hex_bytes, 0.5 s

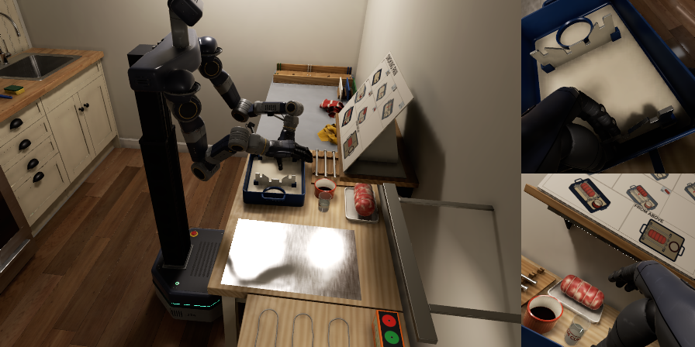R 132 739 1131, 49 85 17, 87 -49 -5, 96, tips 15 -12 123, 21 106 124, 4 106 125, -13 107 122, -28 104 102. L 88 928 1468, -25 94 24, 5 -24 97, 1, tips 14 -36 124, 23 -52 124, 6 -53 124, -10 -44 55, -22 -42 50. Base. Camera 961, 1 57 82, 100 -1 0

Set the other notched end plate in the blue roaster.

8018018018008008000008008008008008008008008008008008008008008008008087F87FF7F98017FEE2E80387680E8017A78168047A4817800800800800800800800800800
